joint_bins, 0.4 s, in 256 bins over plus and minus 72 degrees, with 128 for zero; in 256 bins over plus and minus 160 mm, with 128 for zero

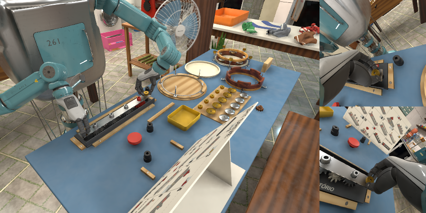R joints 8 21 -47 132 -17 -101 59, 342 -122 57, 0 1 -100, 97 -24 0, 16, tips 15 30 124, 24 61 125, 6 62 125. L joints 47 45 -57 97 94 -96 -101, 346 218 56, 0 -1 -100, 81 58 0, 16, tips 15 -31 124, 24 -63 125, 6 -62 125. Torso joints 356. Base. Camera 883 -347 560, -50 62 -60, 77 63 1

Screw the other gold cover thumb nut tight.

129 126 127 126 125 123 133 4 128 128 128 128 128 128 128 128 128 130 126 126 127 127 124 123 5 126 134 132 128 125 129 128 126 129 127 128 128 128
